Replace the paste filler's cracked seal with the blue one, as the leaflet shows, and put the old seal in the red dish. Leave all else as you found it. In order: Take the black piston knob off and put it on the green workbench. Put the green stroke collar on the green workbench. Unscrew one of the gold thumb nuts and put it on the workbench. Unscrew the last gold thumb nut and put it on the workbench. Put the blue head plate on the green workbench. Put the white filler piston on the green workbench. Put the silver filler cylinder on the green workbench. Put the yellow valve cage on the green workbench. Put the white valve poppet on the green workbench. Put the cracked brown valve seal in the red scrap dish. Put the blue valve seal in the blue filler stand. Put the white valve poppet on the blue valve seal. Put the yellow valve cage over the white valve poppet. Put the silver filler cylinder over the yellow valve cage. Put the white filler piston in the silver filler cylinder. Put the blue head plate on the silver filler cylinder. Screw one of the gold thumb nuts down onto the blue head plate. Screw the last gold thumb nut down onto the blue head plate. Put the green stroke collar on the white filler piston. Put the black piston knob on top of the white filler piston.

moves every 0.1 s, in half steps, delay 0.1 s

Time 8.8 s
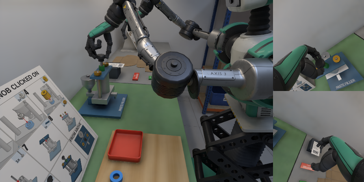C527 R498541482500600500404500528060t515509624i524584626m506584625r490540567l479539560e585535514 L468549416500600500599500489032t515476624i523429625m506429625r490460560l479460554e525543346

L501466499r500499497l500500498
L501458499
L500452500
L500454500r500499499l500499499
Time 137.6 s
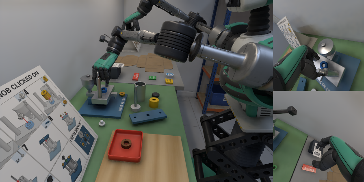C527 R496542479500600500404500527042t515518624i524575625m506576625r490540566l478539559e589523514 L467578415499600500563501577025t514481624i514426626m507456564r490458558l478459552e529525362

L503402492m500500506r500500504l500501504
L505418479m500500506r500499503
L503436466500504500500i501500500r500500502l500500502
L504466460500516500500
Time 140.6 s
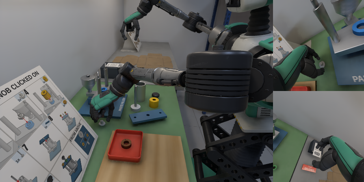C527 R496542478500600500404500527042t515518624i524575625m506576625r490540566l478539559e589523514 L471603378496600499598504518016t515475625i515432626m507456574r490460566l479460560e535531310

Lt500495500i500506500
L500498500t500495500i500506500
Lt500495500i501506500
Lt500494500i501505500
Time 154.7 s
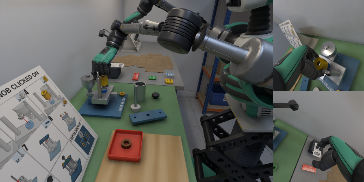C527 R496542479500600500404500527042t515518624i524575625m506576625r490540566l478539559e589523514 L467574415500600500563500578025t515481624i515427625m507455562r490458556l478458551e532519364

L501514499
L501516499
L500522500500498500500
L500530500
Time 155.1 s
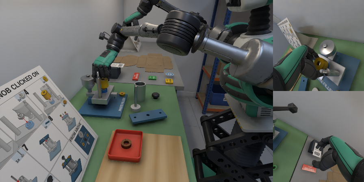C527 R496542479500600500404500527042t515518624i524575625m506576625r490540566l478539559e589523514 L468578415500600500563500578025t515481624i515427625m507455562r490458556l478458551e531520364

L500530500
L500520500
L501512499
hold
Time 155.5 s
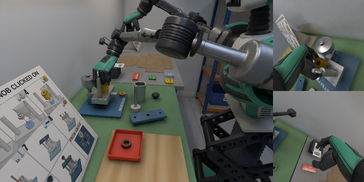C527 R496542479500600500404500527042t515518624i524575625m506576625r490540566l478539559e589523514 L467583415500600500562500578025t515481624i515427625m507455562r490458556l478458551e530523364

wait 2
L500500500
hold
Lt501489498i502511498
Lt501500500i500501500
L500498500t500501500i500499500
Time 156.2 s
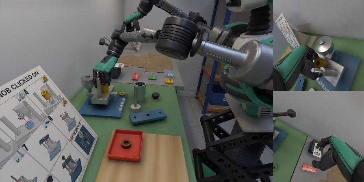C527 R496542479500600500404500527042t515518624i524575625m506576625r490540566l478539559e589523514 L467584415500600500562500578025t515481624i515427625m507455562r490458556l478458551e530523364

Lt500501500i500498500
L501490501t500502500i500498500
L501476501t500502500i500498500
L507462502500504500500t500508500i500492500m500501504r500500503l500501503
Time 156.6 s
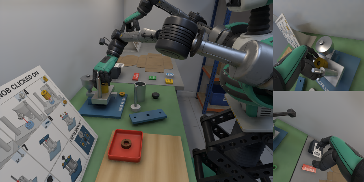C527 R496542479500600500404500527042t515518624i524575625m506576625r490540566l478539559e589523514 L468583415500600500562500578029t515483624i515424625m507455562r490458556l478458551e530523364

L518458505500508500500t500511500i500488500m500502507r500501504e507466490
L528462509500518500500m500501508r501503505l501502506e509460480
L538474513500528500500t500505500m500501507r500501506e503468469
L545488515500534500500m500500505l500500503
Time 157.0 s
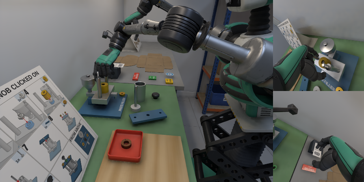C527 R496542479500600500404500527042t515518624i524575625m506576625r490540566l478539559e589523514 L472574417500600500570500572044t515494624i515413625m507457570r490460561l478460555e532515360

L551494515500536500500r500499503l500500502
L555496517500538500500r500500502l500500502
L556496518500538500500m500500501r500500502l501501502
L555496519500538500500
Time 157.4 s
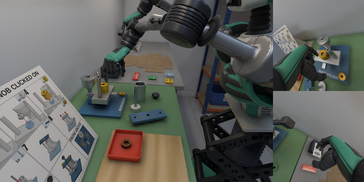C527 R496542478500600500404500527042t515518624i524575625m506576625r490540566l478539559e589523514 L482574420500600500585500553045t515495624i515412625m506457573r490460565l478460558e532512353

L553498518500536500500e506484475
L553496518501536499500e509480478
L555496517501536499500e506486475
L556496518500538500500
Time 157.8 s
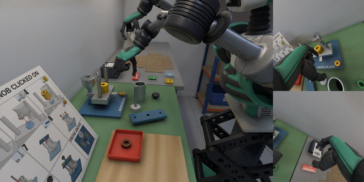C527 R496542479500600500404500527042t515518624i524575625m506576625r490540566l478539559e589523514 L493573423499600500596500528045t515495624i515412625m506457574r490460566l479461560e533508347

L553498518500538500500
L546502516499534499500
L537506512499530499500
L529516510501524499500
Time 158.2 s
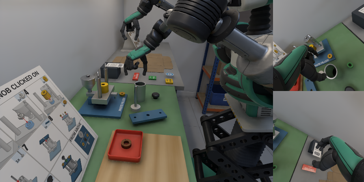C527 R496542478500600500404500527042t515518624i524575625m506576625r490540566l478539559e589523514 L504573427500600500600500501045t515495624i515412625m506457574r490460566l479461560e534507343

L524528508501514499500
L515534505500506500500
L508536503e496508507
L503528500e497506506
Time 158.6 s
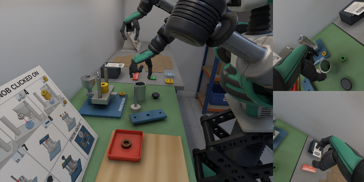C527 R496542478500600500404500527042t515518624i524575625m506576625r490540566l478539559e589523514 L510578429500600500599500489045t515495624i515412625m506457574r490460566l479461560e533509342

L501514499e499504504
hold
hold
hold
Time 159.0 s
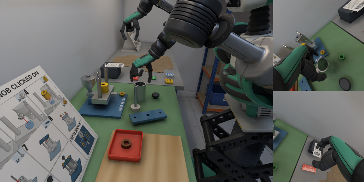C527 R496542479500600500404500527042t515518624i524575625m506576625r490540566l478539559e589523514 L510582429500600500599500489045t515495624i515412625m506457574r490460566l479461560e532510343

L500512500
L500528500
L500534500
L500530500
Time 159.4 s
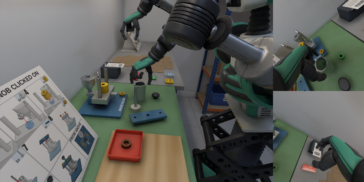C527 R496542479500600500404500527042t515518624i524575625m506576625r490540566l478539559e589523514 L510586429500600500599500489045t515495624i515412625m506457574r490460566l479461560e532511344

L500518500
hold
hold
Lt500497500i500503500
Lt500491500i500506500
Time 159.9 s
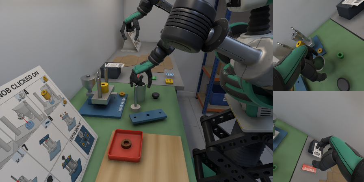C527 R496542479500600500404500527042t515518624i524575625m506576625r490540566l478539559e589523514 L510589429500600500599500489045t515494624i515413625m506457574r490460566l479461560e531513344

Lt500495500
Lt500495500i500505500
Lt500497500i500505500
Lt500497500
Lt500496500i500499500
Lt501491499i501510499m500500499r500500499l500500499
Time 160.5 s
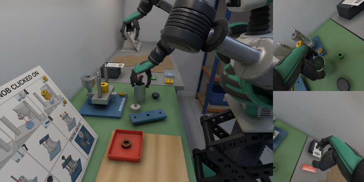C527 R496542479500600500404500527042t515518624i524575625m506576625r490540566l478539559e589523514 L510589429500600500599500489034t515487624i515419625m506457574r490460566l479461560e531513344

L500492500t501480497i502521497m500500497r500500497l500500497
L500482500t502472494i503530493l501500497
L500474500m500500497r500500497e507484496
L501474499t502470494i503530493m500500497r500500497l501499497
L501482499i503529493m500500497
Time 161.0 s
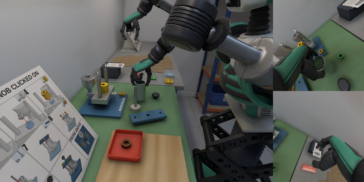C527 R496542479500600500404500527042t515518624i524575625m506576625r490540566l478539559e589523514 L510586429500600500599500489032t515486624i515421625m506457571r490460563l479461557e532512344

Lt502473494i503527494m500500497r500500497
Lt501478496i502521496m500500497r500500497l500500498
Lt501484498i502516498m500500497l500500498
L501496501t501489499i501511499m500500497r500499497l500500498
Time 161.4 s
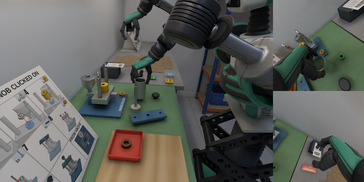C527 R496542479500600500404500527042t515518624i524575625m506576625r490540566l478539559e589523514 L510584429500600500599500489032t515486624i515421625m507457567r490460560l479460554e532511343

L500482500t500491499i500509499m500500497l500499498
L496462499t500489499i500511499m500499498
L485438493t501484498i501516498r499499499
L469422488t502476496i503523496r499498499l500499500e513476476
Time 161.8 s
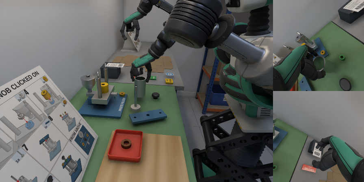C527 R496542479500600500404500527042t515518624i524575625m506576625r490540566l478539559e589523514 L509581429500600500599500489033t515487624i515421625m507456564r490459557l479459551e533510343

L445420481t502474495i503525495m500499500e513478473
L426432474l500499500
L412446469501498499500t501476496i502523496m500499499
L404454467t501478496i502521496
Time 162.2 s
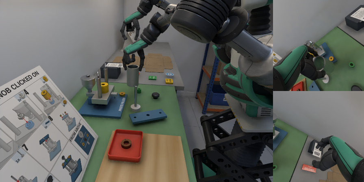C527 R497542479500600500404500527042t515518624i524575625m506576625r490540566l478539559e589523514 L496564424500600500599500489033t515486624i515421625m507455563r490457556l478458551e535507336

L404458467t501480497i502519497
L409460468t501482497i501518497e499504499
L423466472t501483497i501517497e500500503
L440478478t501483498
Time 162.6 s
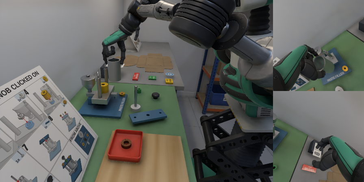C527 R496542478500600500404500527042t515518624i524575625m506576625r490540566l478539559e589523514 L478556419501600501599499489033t515486624i515421626m507455562r490457556l478458551e534508335

L459500486
L477518494t501482497
L492528497t501480497i502518497
L499528499
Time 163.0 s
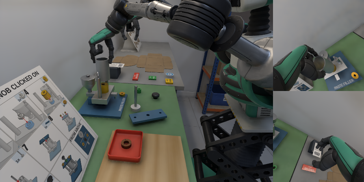C527 R496542479500600500404500527042t515518624i524575625m506576625r490540566l478539559e589523514 L468556415501600501599499489033t515487624i515421625m507455562r490457556l478458551e533511336

L501518499
Lt501481497
hold
hold
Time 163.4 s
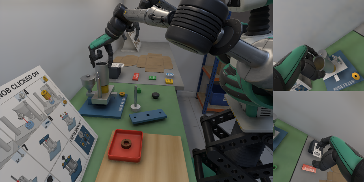C527 R496542478500600500404500527042t515518624i524575625m506576625r490540566l478539559e589523514 L468560415501600501599499489033t515486624i515421625m507455562r490457556l478458551e532512336

L501504501
L501512501
L501520501
L500522500
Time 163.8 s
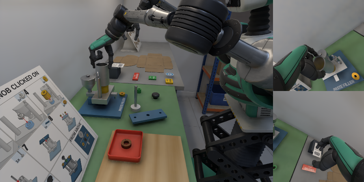C527 R496542479500600500404500527042t515518624i524575625m506576625r490540566l478539559e589523514 L468561415501600501599500489033t515487624i515421625m507455562r490457556l478458551e532512336

L500530500
L501536499e496510499
L501530499e499504499
L500518500
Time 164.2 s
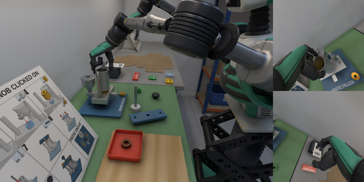C527 R496542479500600500404500527042t515518624i524575625m506576625r490540566l478539559e589523514 L468568415501600501599499489033t515487624i515421625m507455562r490457556l478458551e531515335

hold
L501502499
L501500499
hold
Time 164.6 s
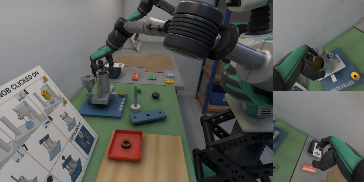C527 R496542479500600500404500527042t515518624i524575625m506576625r490540566l478539559e589523514 L468570415501600501599500489033t515486624i515421625m507455562r490457556l478458551e531515335

Lt500485498i501514498
Lt500495500i500505500
Lt500501500i500499500
L500498500t500501500i500499500
L500496500t500502500i500498500
L501484499t500502500i500498500
L504470499t500505500i500495500m500501502r500501501l500501501
L518458496t500506500i500493500m500501505r500502504l500500503
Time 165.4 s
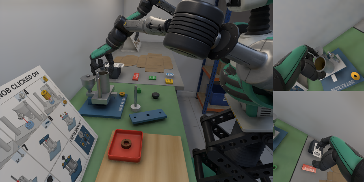C527 R496542479500600500404500527042t515518624i524575625m506576625r490540566l478539559e589523514 L468568415501600501599499489038t515489625i515418626m507455562r490457556l478458551e531515335

L537458492501500501500m500501506r500501503l500501504
L562476487500500503500m500500506r500501507l501502506e519474465
L585496482500500503500m500500506e521478458
L599508479499500501500m500500505l500501502e521484452
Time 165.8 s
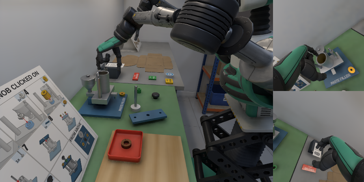C527 R496542479500600500404500527042t515518624i524575625m506576625r490540566l478539559e589523514 L478562413499600501599501489046t515495625i515412626m507456569r490459562l478460556e534511331

L602510479499502501500m500501504r500500502l500500502e521486458
L594514482499502501500r500500502e518490464
L581520483499500501500e513494473
L558530488
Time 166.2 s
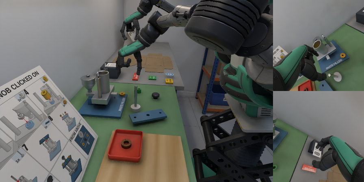C527 R497542478500600500404500527042t515518624i524575625m506576625r490540566l478539559e589523514 L498565409497600501599504489046t515495625i515411626m507457574r490460565l478460559e538508321

L537542492l501501500
L517544498
L506534500
L501520501
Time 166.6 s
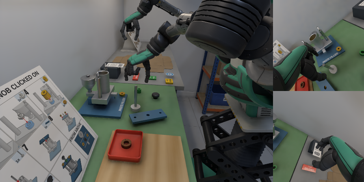C527 R496542478500600500404500527042t515518624i524575625m506576625r490540566l478539559e589523514 L505573407496600500599504489046t515495625i515411626m507457574r490460566l479461559e538509319

hold
hold
hold
L500514497t500496500i500504500
L500530497
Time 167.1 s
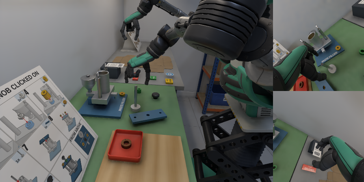C527 R496542478500600500404500527042t515518624i524575625m506576625r490540566l478539559e589523514 L505575407497600500599503489046t515495625i515411626m507457574r490460566l479461559e537510320

L499536499t500496500e494508503
L500534500t500497500i500504500
L501520499t500497500i500504500
Lt500497500i500504500
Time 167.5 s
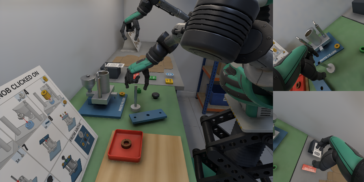C527 R496542479500600500404500527042t515518624i524575625m506576625r490540566l478539559e589523514 L505581407497600500599503489040t515491625i515416626m507457574r490460566l479461559e536512321

Lt500497500i500505500
Lt500497500i500505500
Lt500497500i500505500
Lt500496500i500506500
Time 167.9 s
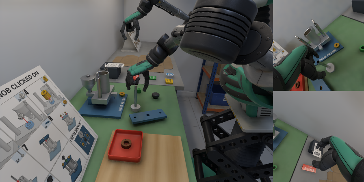C527 R496542478500600500404500527042t515518624i524575625m506576625r490540566l478539559e589523514 L505582407497600500599503489033t515488625i515422626m507457574r490460566l479461559e536512321

Lt500496500i500506500
Lt500496500i500506500
Lt500496500i500506500
Lt500495500i500506500
